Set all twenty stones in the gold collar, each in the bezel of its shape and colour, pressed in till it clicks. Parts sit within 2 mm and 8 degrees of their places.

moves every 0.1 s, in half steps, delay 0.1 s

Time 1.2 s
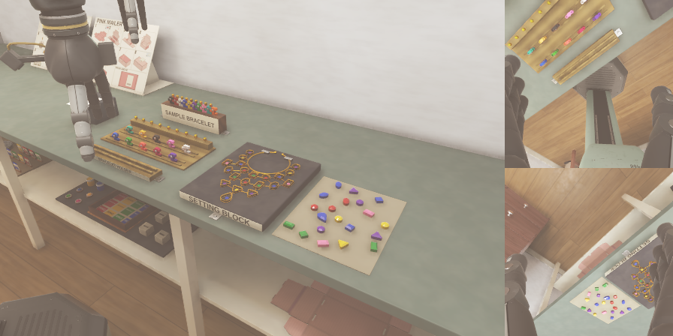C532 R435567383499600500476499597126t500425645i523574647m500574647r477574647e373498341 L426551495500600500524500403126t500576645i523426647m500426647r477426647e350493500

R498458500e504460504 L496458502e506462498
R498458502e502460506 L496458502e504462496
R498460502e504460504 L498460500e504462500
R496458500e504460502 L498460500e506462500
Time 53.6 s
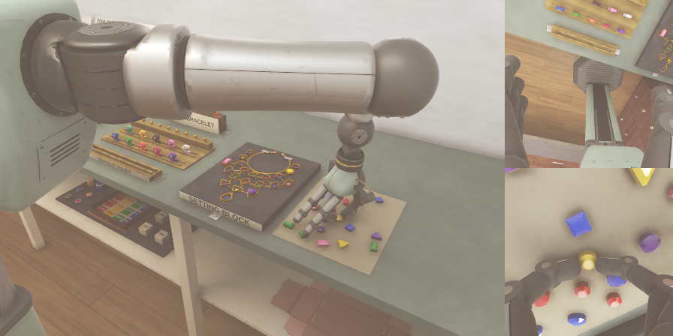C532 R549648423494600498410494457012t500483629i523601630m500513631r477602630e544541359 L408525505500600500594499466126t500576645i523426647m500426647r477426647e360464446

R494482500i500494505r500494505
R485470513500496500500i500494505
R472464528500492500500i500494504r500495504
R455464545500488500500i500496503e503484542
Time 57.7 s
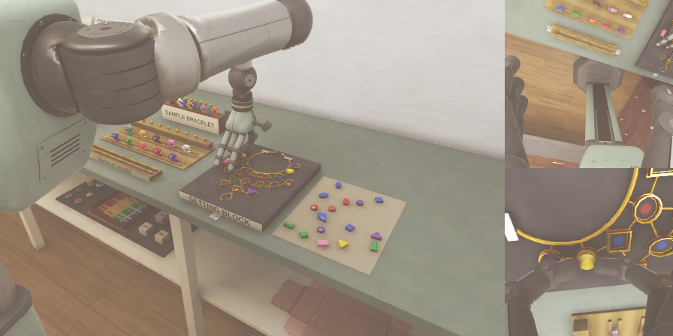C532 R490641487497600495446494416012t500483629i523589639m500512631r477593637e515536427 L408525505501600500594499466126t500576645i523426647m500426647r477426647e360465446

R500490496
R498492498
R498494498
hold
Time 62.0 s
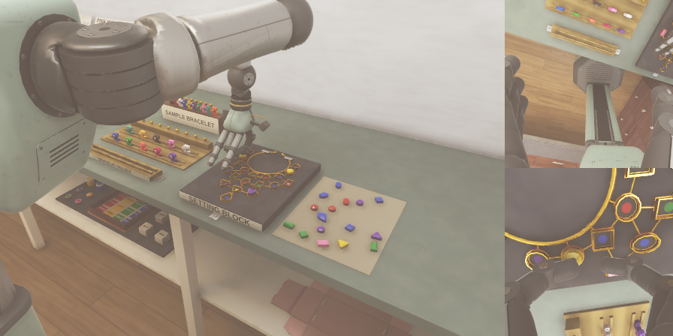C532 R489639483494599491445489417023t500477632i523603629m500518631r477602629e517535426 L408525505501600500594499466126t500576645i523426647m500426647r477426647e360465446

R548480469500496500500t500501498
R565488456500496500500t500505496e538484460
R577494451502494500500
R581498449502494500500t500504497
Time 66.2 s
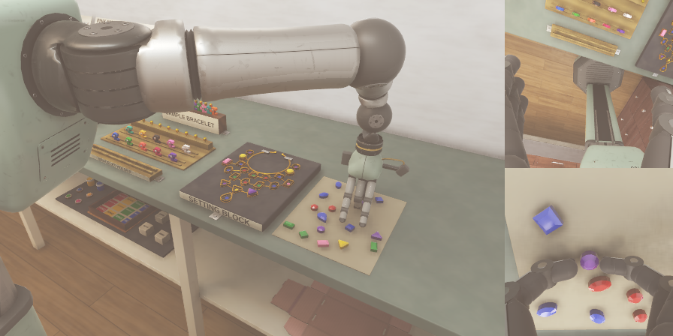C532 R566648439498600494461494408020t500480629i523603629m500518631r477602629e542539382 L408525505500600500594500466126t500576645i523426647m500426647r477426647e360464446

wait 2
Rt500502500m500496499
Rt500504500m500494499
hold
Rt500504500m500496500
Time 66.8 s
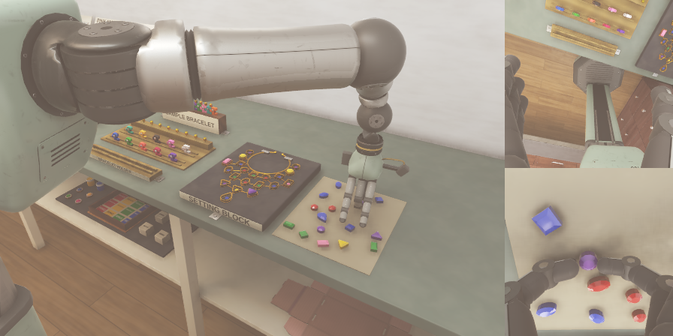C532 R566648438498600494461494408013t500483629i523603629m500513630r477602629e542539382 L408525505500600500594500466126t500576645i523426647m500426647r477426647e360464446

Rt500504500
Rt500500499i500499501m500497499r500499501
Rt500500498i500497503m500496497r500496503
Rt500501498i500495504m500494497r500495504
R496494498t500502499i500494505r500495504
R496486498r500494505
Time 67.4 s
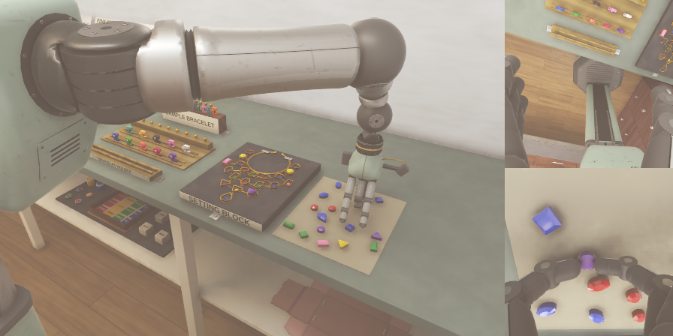C532 R566648438498600494461494408012t500483629i523599632m500513630r477598633e542539382 L408525505500600500594500466126t500576645i523426647m500426647r477426647e360465446

R490476505502498500500i500495504m500496498r500494505
R481468515502494500500
R466464528500490500500r500498501
R447468545498488500500
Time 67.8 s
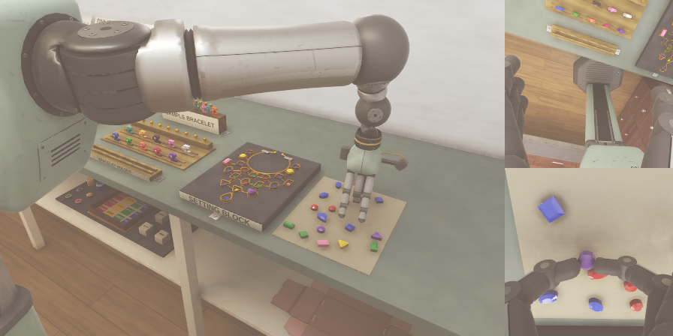C532 R563643441498600495464494407012t500483629i523594636m500512630r477593637e542536382 L408525505500600500594500466126t500576645i523426647m500426647r477426647e360464446

R437474556500486500500
R434480560500484500500r500498501
R434484558500484500500r500496502
R432488558500484500500e476488562
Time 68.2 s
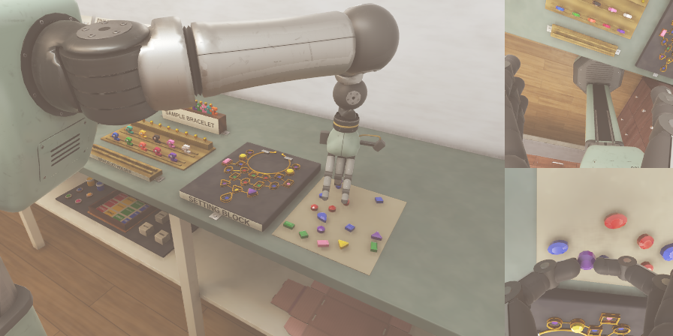C532 R552638451499600494473494404012t500483629i523593637m500512630r477592637e540535389 L408525505500600500594499466126t500576645i523426647m500426647r477426647e360465446

R435490556500484500500e474490562 Le508502501
R434492558500484500500
R437498554500484500500
R445500550500484500500
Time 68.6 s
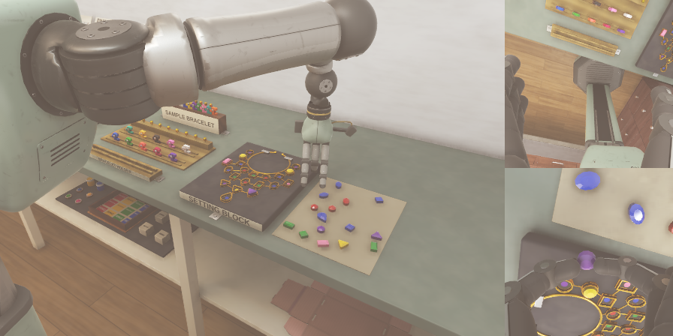C532 R536637466499600494487494401012t500483629i523593637m500512630r477588639e534533404 L408525505500600500594499466126t500576645i523426647m500426647r477426647e360464446

R460506535500488500500
R475512520502492500500
R487510509
R494502500500498500500
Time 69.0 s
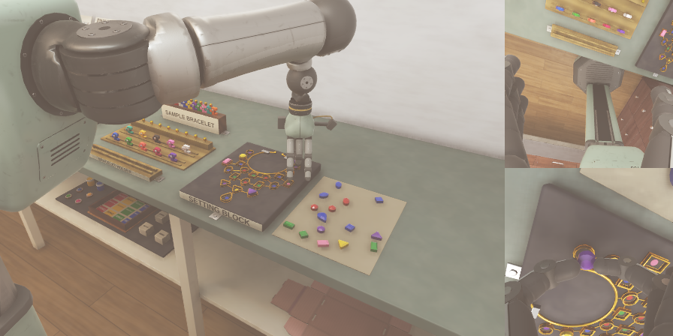C532 R529639473500600494495494400012t500483629i523593637m500512630r477588639e530535410 L408525505500600500594500466126t500576645i523426647m500426647r477426647e360464446

R498498498
hold
hold
R498500498
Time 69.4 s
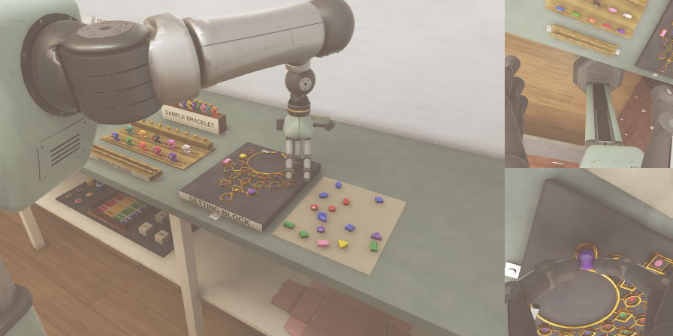C532 R528639473500600494495494400012t500483629i523593637m500512630r477588639e530535410 L408525505500600500594500466126t500576645i523426647m500426647r477426647e360464446

R498502498
R498504498
R498504498
R498504498
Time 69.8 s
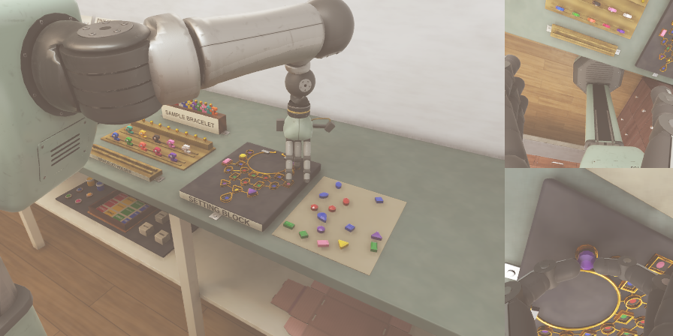C532 R528641473500600494495494400012t500483629i523593637m500512630r477588639e530535410 L408525505500600500594500466126t500576645i523426647m500426647r477426647e360464446

R498502498
R498500498
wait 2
Rt500502499m500498499
Rt500500499m500499500
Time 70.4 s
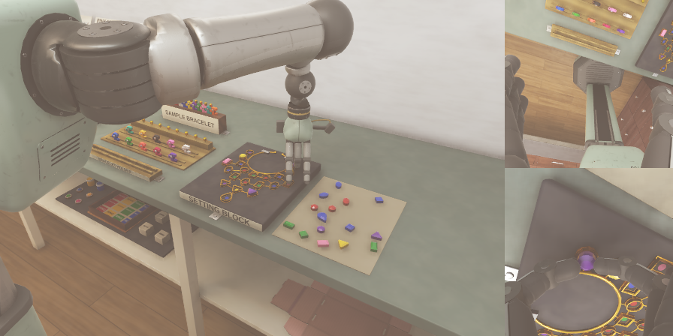C532 R528641473500600494495494400012t500483629i523593637m500512630r477588639e530536410 L408525505500600500594500466126t500576645i523426647m500426647r477426647e360464446

Rt500499500m500501500
hold
Rt500498500m500502500
Rt500498500i500504497m500504500r500506496
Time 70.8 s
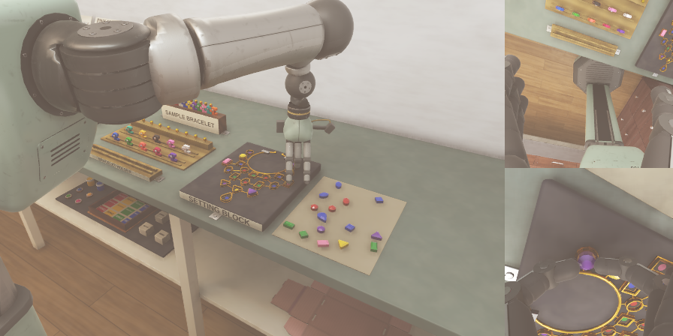C532 R528641473500600494495494400014t500482629i523593637m500513630r477588639e530536410 L408525505500600500594500466126t500576645i523426647m500426647r477426647e360464446

Rt500499500i500507495m500504500r500509494
Ri500507494r500509494
Ri500505495r500507495
Rr500506495
Ri500503498r500505496
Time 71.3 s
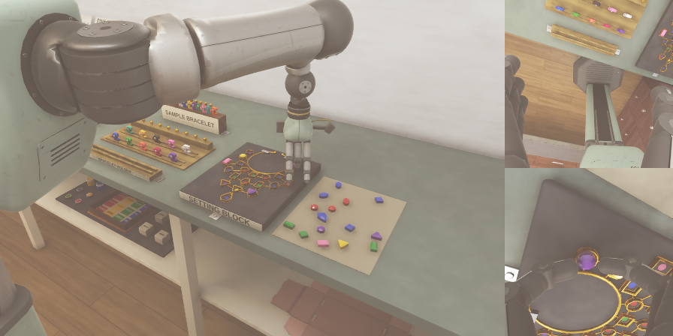C532 R528641473500600494495494400019t500481629i523597634m500517630r477598633e530536410 L408525505500600500594500466126t500576645i523426647m500426647r477426647e360464446

Ri500502498
R498496498498500500500i500504496
R498490500494500500500i500504496
R496488492494500500500
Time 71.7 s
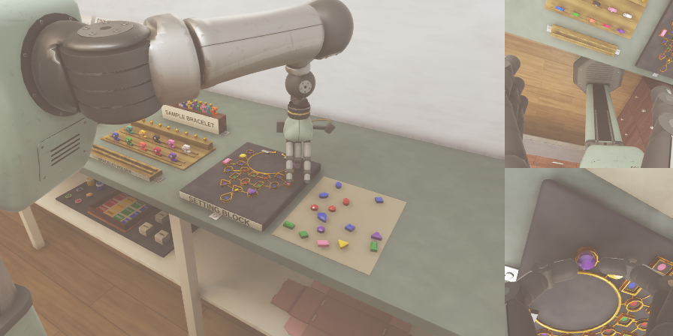C532 R529641473499600492495492400019t500481629i523599632m500517630r477602629e529535412 L408525505500600500594500466126t500576645i523426647m500426647r477426647e360464446

R494488476494500500500
R496496470
R497508484
R498518498
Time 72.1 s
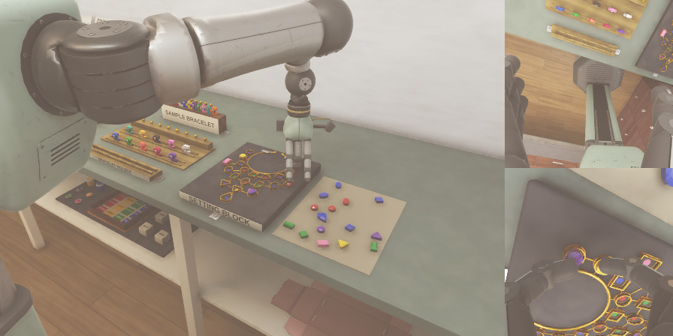C532 R528640469499599489495489401019t500481629i523602629m500517630r477602629e530535410 L408525505500600500594499466126t500576645i523426647m500426647r477426647e360464446

R498522502
R498524500
hold
Rt500494507
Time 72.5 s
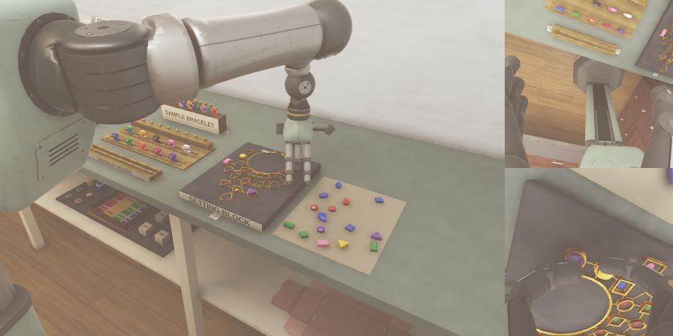C532 R528642470499600490495490401014t500486623i523602629m500517630r477602629e530536411 L408525505501600500594499466126t500576645i523426647m500426647r477426647e360464446

Rt500493508
Rt500491509
R498504492t500491509
R499486492t500489510
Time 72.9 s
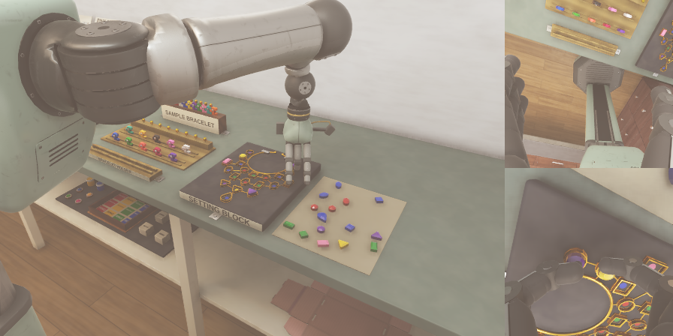C532 R528641470499600491495490401014t500486624i523602629m500517630r477602629e530536411 L408525504501600500594499466126t500576645i523426647m500426647r477426647e360464446

R505476486498496500500t500489509
R512478475500492500500
R523486458502488500500t500501499
R533496444502482500500t500505496
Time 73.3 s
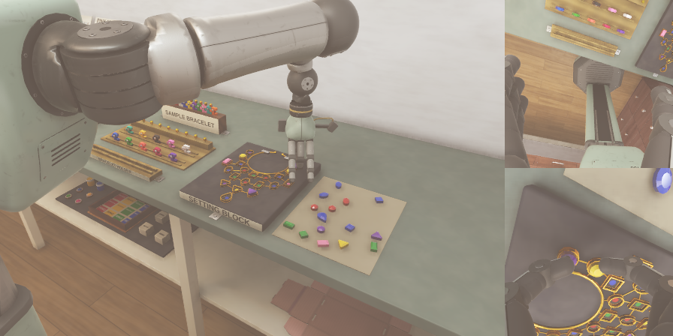C532 R531638466500600490499490400024t500475634i523602629m500517630r477602629e533533404 L409525505500600500594500466126t500576645i523426647m500426647r477426647e360464446

R540506433502480500500
R544512433504480500500t500504497e526496440
R538518439504480502500
R531522450502480500500
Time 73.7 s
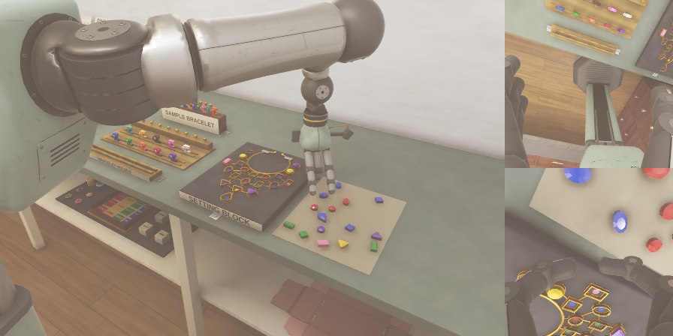C532 R540640452501600493514493401019t500480630i523602629m500517630r477602629e540533390 L408525504500600500594500466126t500576645i523426647m500426647r477426647e360464446

R520524465502484500500
R511522481502488500500
R503514492
R500504496500498498500
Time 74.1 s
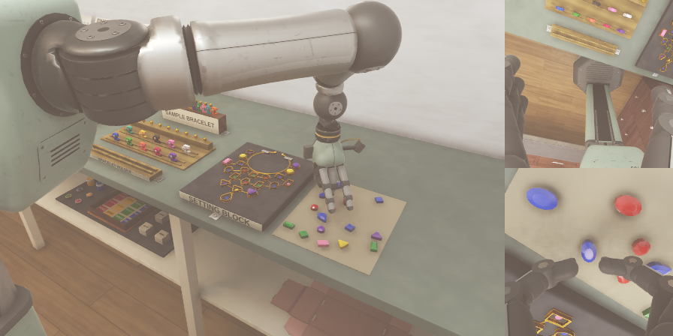C532 R544645446501600494525494403019t500481629i523602629m500517630r477602629e541535386 L408525505500600500594500466126t500576645i523426647m500426647r477426647e360464446

R498500498
hold
hold
R496502498
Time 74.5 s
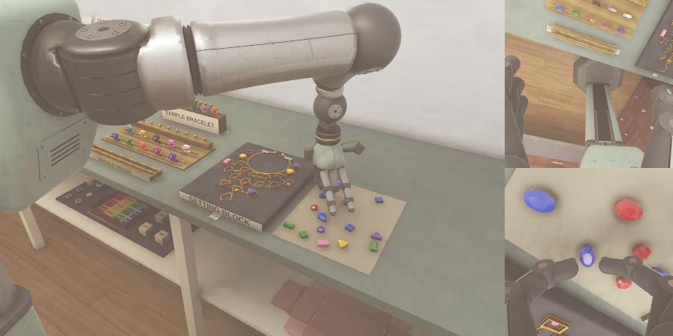C532 R544645446502600494526494404019t500481629i523602629m500517630r477602629e541535386 L408525505500600500594500466126t500576645i523426647m500426647r477426647e360464446

R496506500
R498508500
R498508498
R498504498e500514502
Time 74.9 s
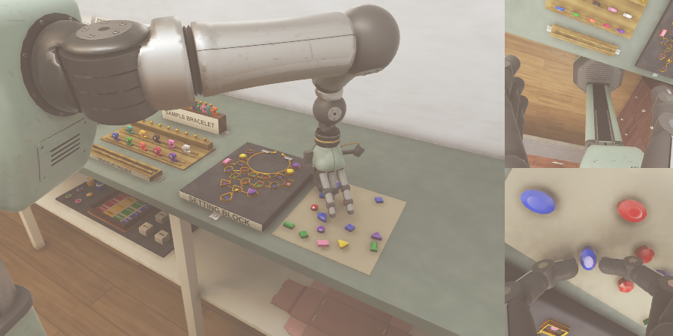C532 R544647446502600494526494404019t500481629i523602629m500517630r477602629e541535387 L408525505500600500594500466126t500576645i523426647m500426647r477426647e360464446

R498502498e502516500
hold
hold
hold
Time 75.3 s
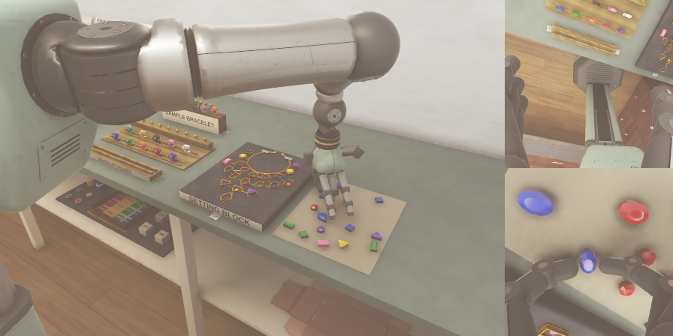C532 R544648446502600494526494403018t500481629i523602629m500517630r477602629e541538386 L408525505500600500594500466126t500576645i523426647m500426647r477426647e360464446

Rt500501500m500498500
Rt500504500m500495500
hold
Rt500505499m500495500
Rt500504499
Rt500500499m500498499
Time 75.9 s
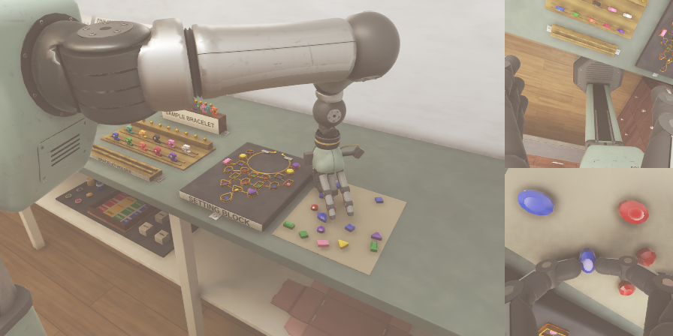C532 R544648446502600494526494404011t500485629i523602629m500513631r477602629e541537386 L408525505500600500594500466126t500576645i523426647m500426647r477426647e360464446

R496496498t500500499i500497503m500497498r500496504
R496492498i500495504m500496498r500494505
R496484500500498500500t500502499i500494505m500496498r500494505
R490472501500492500500i500494505r500495504
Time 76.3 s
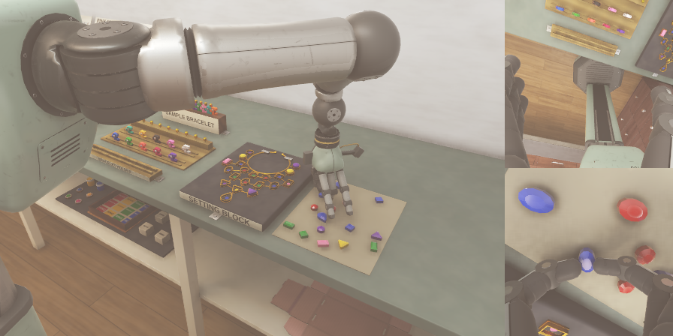C532 R544647446502600494526494404010t500484629i523598633m500511630r477597634e541537386 L408525505500600500594500466126t500576645i523426647m500426647r477426647e360464446

R478462501500484500500i500494504m500497499r500495504
R456458503500474500500i500494504r500495504
R438460506500466500500i500494504r500497502
R430468506500458500500
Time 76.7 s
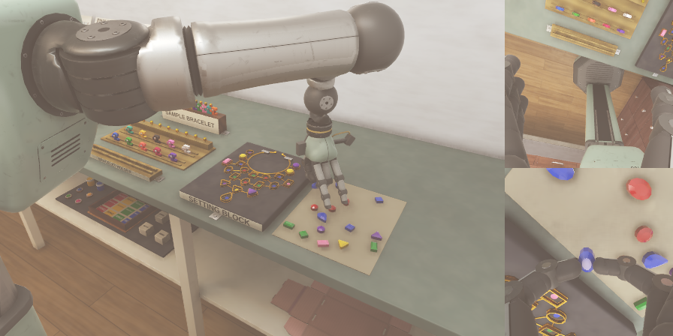C532 R536639447503600495543494410010t500484629i523592637m500512630r477593637e541533385 L408525505500600500594500466126t500576645i523426647m500426647r477426647e360464446

R426474509500450500500
R422482509500448500500i500498501r500499501
R424490509500454500500m500496498r500497501
R434502506500462500500
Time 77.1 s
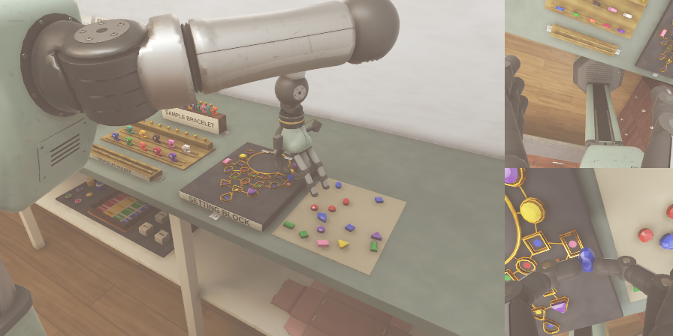C532 R519635449505600496573494432010t500484629i523588639m500512630r477591638e540531389 L408525505500600500594500466126t500576645i523426647m500426647r477426647e360464446

R450514505500470500500r500499500e486498535
R470518502500480500500r500499500
R486518499500488502500
R496512498
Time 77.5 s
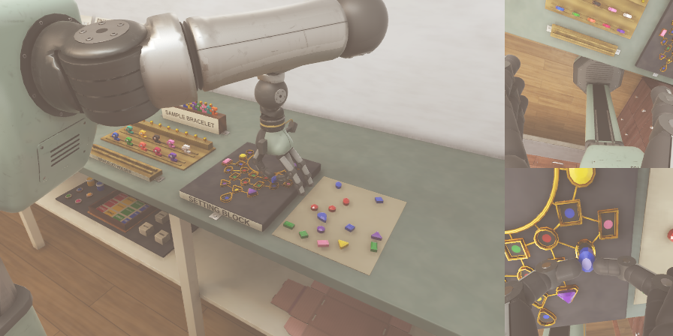C532 R512639450505600497584494446010t500484629i523588639m500512630r477588639e538531394 L408525505500600500594499466126t500576645i523426647m500426647r477426647e360465446

R498502498500498500500
R498498498
hold
hold
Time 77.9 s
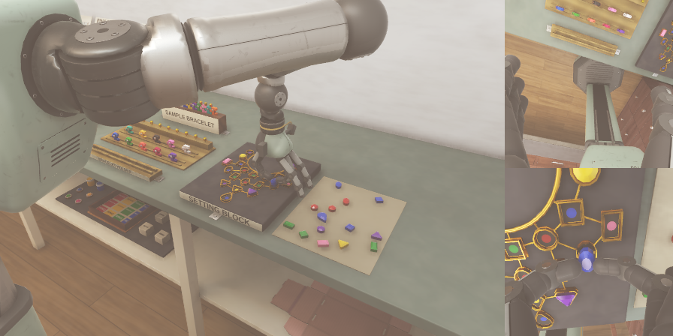C532 R512639450505600497584494446010t500484629i523588639m500512630r477588639e538532394 L408525505500600500594500466126t500576645i523426647m500426647r477426647e360465446

R498500498500502500500
R496502496
R496502496
R498502498
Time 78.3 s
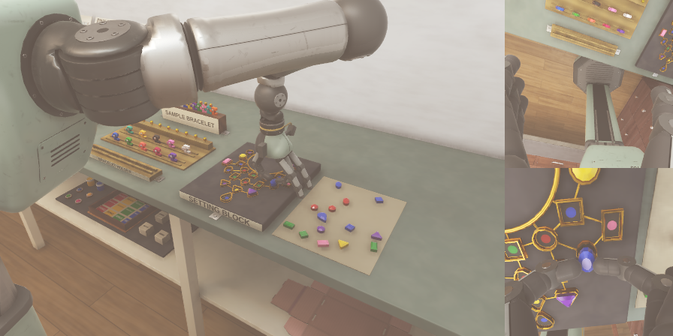C532 R512640449505600497584494446010t500484629i523588639m500512630r477588639e538532394 L408525505500600500594500466126t500576645i523426647m500426647r477426647e360465446

R498504500
R498504500
R498502498
hold
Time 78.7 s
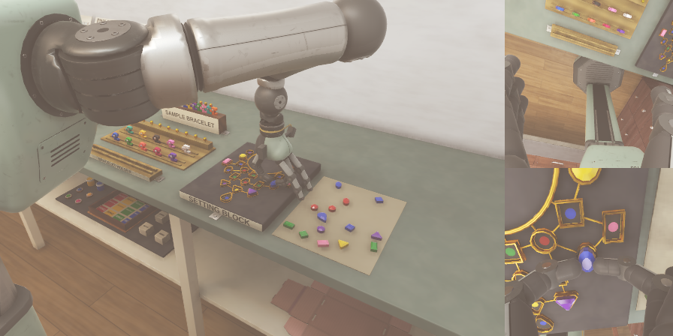C532 R512641449505600497584494446010t500484629i523588639m500512630r477588639e538533394 L408525505500600500594500466126t500576645i523426647m500426647r477426647e360465446

hold
Rt500501499m500498499
Rt500501500m500499500
Rt500499500m500501500
hold
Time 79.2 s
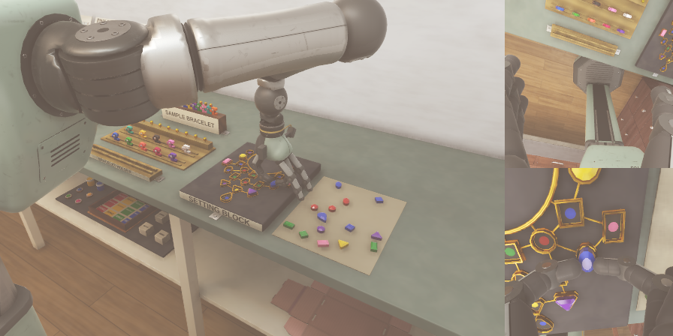C532 R512641449505600497584494446010t500484629i523588639m500512631r477588639e538533394 L408525505500600500594500466126t500576645i523426647m500426647r477426647e360465446

Rt500498500m500502500
Rt500497500i500505497m500504500r500505497
Rt500499500i500509494r500508495
Ri500511492r500509494
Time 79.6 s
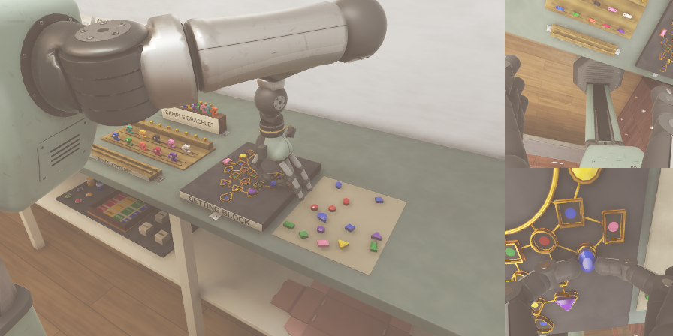C532 R512641449505600497584494446015t500482629i523590638m500514631r477590638e538533394 L408525505500600500594500466126t500576645i523426647m500426647r477426647e360465446

Ri500509494r500508495
Ri500506495r500506495
Ri500504497r500505496
hold
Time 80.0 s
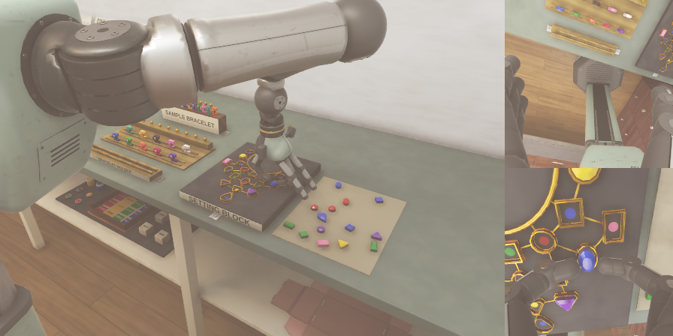C532 R512641449505600497584494446016t500482629i523601631m500516631r477600631e538533394 L408525505500600500594500466126t500576645i523426647m500426647r477426647e360465446

R498494500498500498500r500504496
R498490500498500494500r500504496
R504488496498500492500
R517490485496500494500
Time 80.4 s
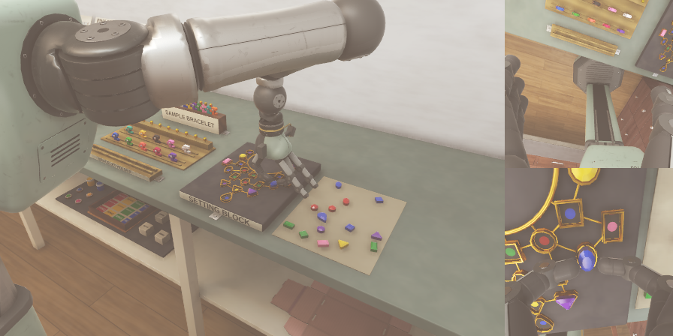C532 R512640450507600496584492446016t500482629i523603629m500516631r477599632e537532396 L408525505500600500594500466126t500576645i523426647m500426647r477426647e360465446

R519498485
R509510491
R498518498
R496522498500500498500
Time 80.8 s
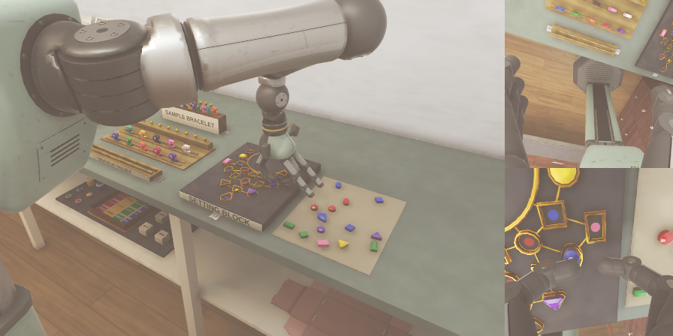C532 R515640448509599494583490446015t500484627i523602629m500516631r477599632e538532395 L408525504500600500594500466126t500576645i523426647m500426647r477426647e360465446

R496522498t500497503
R498518496t500495505
Rt500493507
Rt500491508
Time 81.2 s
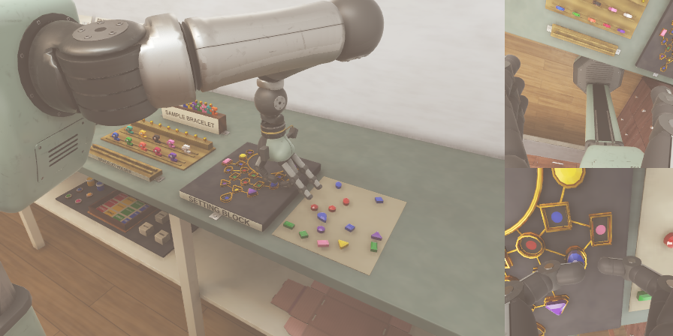C532 R515641448509599495583490446011t500488623i523602629m500516631r477599632e538533395 L408525505501600500594499466126t500576645i523426647m500426647r477426647e360465446

Rt500490509
R502504494t500486510m500502500
R501486492t500485511
R505478484498504500500t500485510
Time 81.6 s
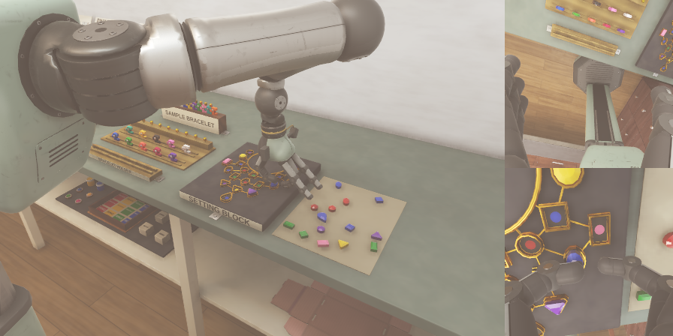C532 R515640448509599495583489446015t500484626i523602629m500517631r477599632e538532394 L408525505501600500594499466126t500576645i523426647m500426647r477426647e360465446

R512480471500510500500t500488507
R523488454500518500500
R534496440502526500500t500504497
R542504429502530502500t500508495
